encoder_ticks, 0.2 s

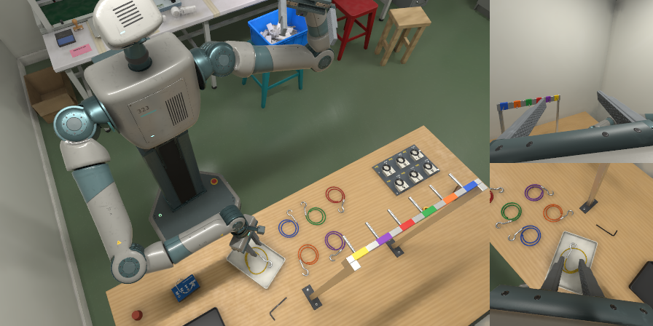R joints 57 16 -89 101 40 -77 -123, 559 56 146, 30 17 -94, 50 -87 0, 36. L joints 31 65 63 134 -62 89 36, 319 396 824, 79 -61 -7, -58 -78 22, 128. Torso joints 872. Camera 803 -152 1374, -41 28 -87, 58 81 -1
2693,2226,1040,3194,2504,1172,651,36,2406,2785,2760,3571,1343,3063,2452,128,872

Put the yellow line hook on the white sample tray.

2696,2227,1041,3197,2508,1167,652,36,2406,2785,2760,3571,1343,3063,2452,128,872
